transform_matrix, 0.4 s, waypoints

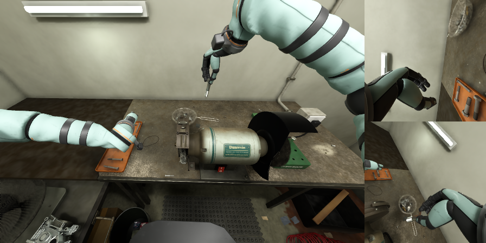R 489 -71 379, 1 1 -100, 91 41 1, 10, tips 13 28 104, 18 48 104, 3 53 106. L 511 265 155, 47 54 -70, -88 26 -39, 25, tips 12 -20 105, 18 -58 106, 4 -58 106. Base. Head 2 40. Camera 103 4 550, 73 2 -68, 3 -100 0
right matrix: -0.407 0.913 0.005 0.489 0.913 0.407 0.015 -0.071 0.012 0.011 -1.000 0.379; gripper: 0.010; thumb: 0.013 0.028 0.104; index: 0.018 0.048 0.104; middle: 0.003 0.053 0.106
left matrix: 0.033 -0.882 0.470 0.511 -0.802 0.256 0.539 0.265 -0.596 -0.395 -0.699 0.155; gripper: 0.025; thumb: 0.012 -0.020 0.105; index: 0.018 -0.058 0.106; middle: 0.004 -0.058 0.106
base: 0.000 0.000 0.000
head: 0.031 0.699

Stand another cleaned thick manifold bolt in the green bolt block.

right matrix: -0.357 0.934 -0.003 0.512 0.934 0.357 0.001 -0.192 0.002 -0.002 -1.000 0.381; gripper: 0.001; thumb: 0.012 0.039 0.100; index: 0.018 0.044 0.103; middle: 0.003 0.046 0.103
left matrix: 0.086 -0.957 0.278 0.539 -0.941 0.014 0.339 0.306 -0.328 -0.291 -0.899 0.125; gripper: 0.026
